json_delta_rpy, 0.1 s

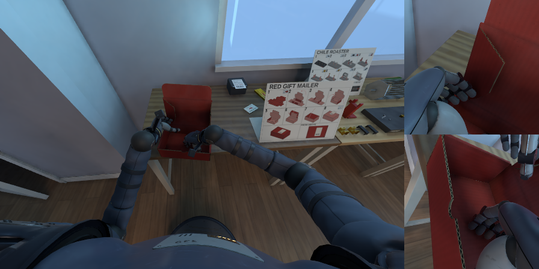R 483 85 817, 0 0 -100, 59 81 0, 61, tips 15 9 124, 21 85 125, 4 85 125, -13 85 122, -27 87 109. L 542 181 927, 52 -54 -66, -72 -69 0, 58, tips 15 -9 124, 21 -81 125, 4 -84 125, -12 -85 122, -27 -87 109. Base. Head 5 52. Camera 121 6 1405, 62 5 -79, 9 -100 0

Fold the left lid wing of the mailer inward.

{"right": {"grip": 0.65}, "left": {"position": {"x": 6.4, "y": -2.5, "z": -2.1}, "grip": 0.60}}
